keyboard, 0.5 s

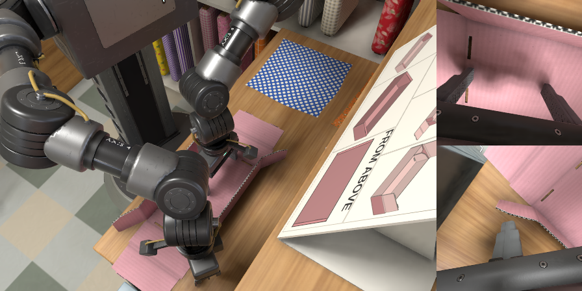R -92 809 260, 0 100 0, -36 0 93, 0. L -63 873 509, 1 100 0, -57 0 -82, 110. Base. Camera 887, -6 83 56, 100 8 0

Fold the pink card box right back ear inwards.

R> a4 f43 s3
